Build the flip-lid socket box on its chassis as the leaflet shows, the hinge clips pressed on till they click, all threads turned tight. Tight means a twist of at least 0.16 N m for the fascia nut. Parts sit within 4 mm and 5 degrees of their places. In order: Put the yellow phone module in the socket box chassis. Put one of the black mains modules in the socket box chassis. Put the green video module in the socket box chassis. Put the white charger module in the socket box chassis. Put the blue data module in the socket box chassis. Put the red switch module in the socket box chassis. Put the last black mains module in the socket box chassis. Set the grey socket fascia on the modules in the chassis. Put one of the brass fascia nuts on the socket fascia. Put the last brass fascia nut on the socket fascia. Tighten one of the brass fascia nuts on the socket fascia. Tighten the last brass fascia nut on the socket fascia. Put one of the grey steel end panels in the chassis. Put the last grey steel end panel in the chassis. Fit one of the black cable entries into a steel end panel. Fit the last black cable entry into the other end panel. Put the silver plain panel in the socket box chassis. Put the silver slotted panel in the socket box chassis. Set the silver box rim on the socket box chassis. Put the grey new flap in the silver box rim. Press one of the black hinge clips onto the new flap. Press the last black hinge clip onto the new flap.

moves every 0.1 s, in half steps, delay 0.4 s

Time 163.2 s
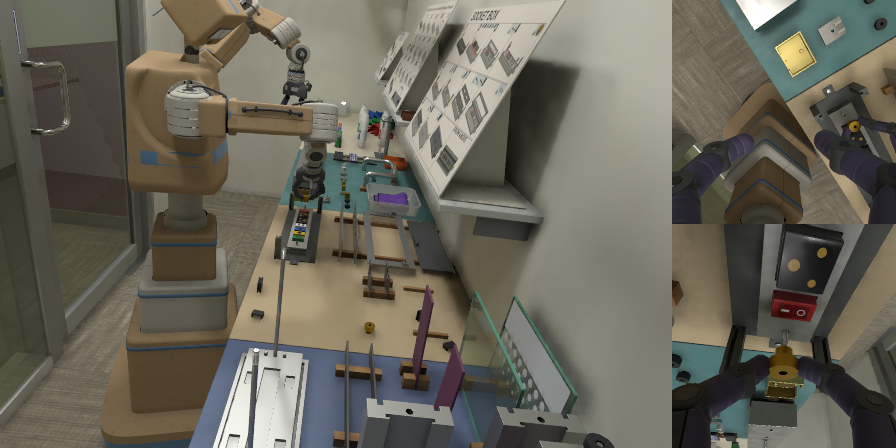C524 R495641609494585552401500490016t500483645i500516646e497560521 L476589644500600500585500448045t500531646i500469646e431507675

hold
hold
R498498496
R500498494
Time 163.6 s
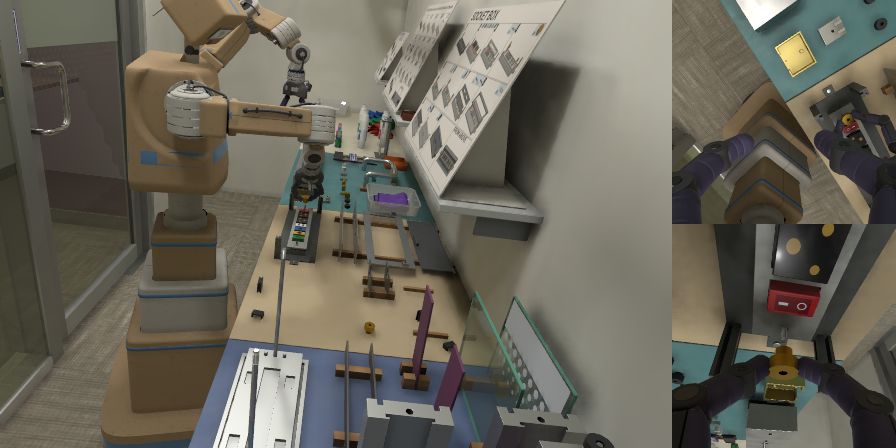C524 R494643612495585552400500490016t500483645i500516646e496561524 L476589644500600500585500448045t500531646i500469646e431507675

hold
hold
hold
R498502496502500499500
R498508496
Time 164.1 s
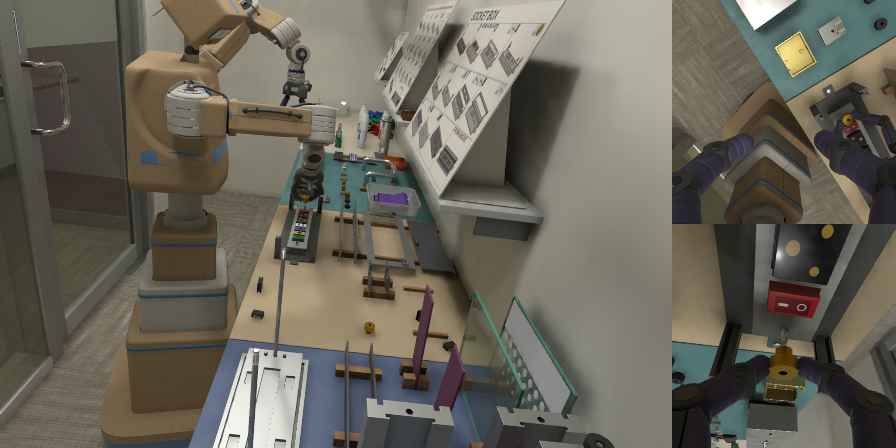C524 R494643611495585552400500490016t500483645i500516646e497561523 L476589644500600500585499448045t500531646i500469646e431507675

R498510496
R497508499
Ri500477490
hold
